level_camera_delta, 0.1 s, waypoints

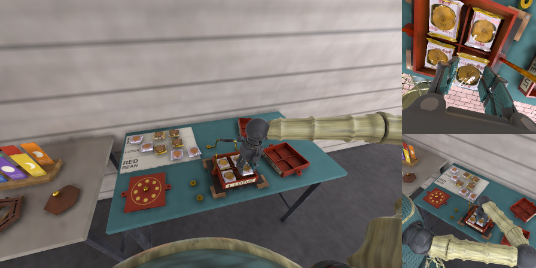R 213 597 443, 0 100 0, 97 0 23, 51. Base. Head -10 41. Camera 694, 0 66 75, 100 0 0

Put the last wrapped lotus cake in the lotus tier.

R500521499500500500499 B500500500 E501500
